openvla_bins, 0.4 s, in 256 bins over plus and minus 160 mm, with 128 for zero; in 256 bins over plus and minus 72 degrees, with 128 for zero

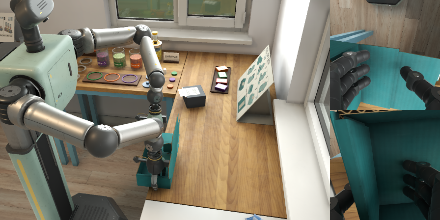R -35 307 1421, 4 78 62, 16 -62 77, 53, tips 0 -36 145, 23 34 146, 0 35 146, -23 35 146. L -48 143 1613, -1 89 45, 16 -45 88, 46, tips 0 33 145, 23 -31 147, 0 -31 147, -23 -30 146. Base. Camera 1913, -3 -80 -60

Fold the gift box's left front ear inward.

128 128 128 128 128 128 105 128 128 128 128 128 128 128 127 128 128 128 128 123 157 90 128 128 128 94 128 128 128 128 127 128 128 128 128 128 128 128 128 128 128
